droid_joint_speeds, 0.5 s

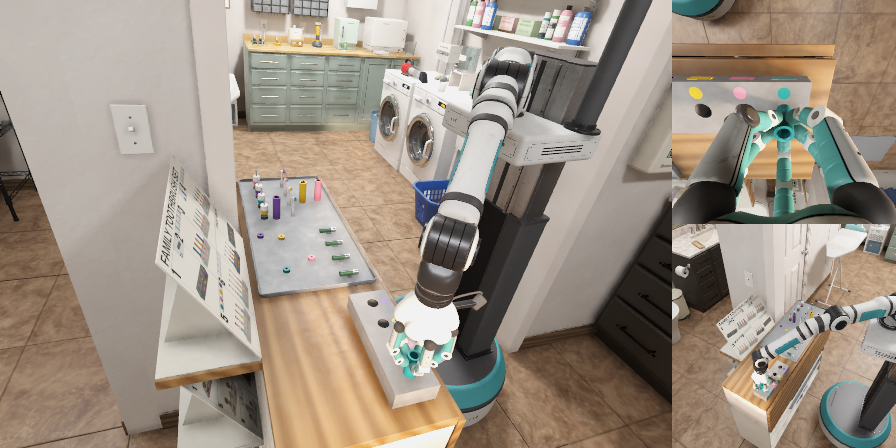R joints -43 82 36 0 62 12, 593 505 84, 0 0 -100, 85 52 0, 17, tips 0 -16 146, 16 -5 146, 10 13 146, -10 13 147, -16 -5 146. Torso joints 870. Base. Camera 933 850 632, -36 -77 -53, -93 37 9

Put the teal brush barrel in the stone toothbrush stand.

[0.00, 0.03, -0.03, 0.00, 0.00, 0.00, 0.88, 0.000, -0.032, 0.019, 0.043, -0.015, 0.026, 0.022, 0.040, 0.026, -0.022, 0.046, 0.032, -0.042, -0.019, 0.028, 0.000, 0.000, 0.000, 0.000]
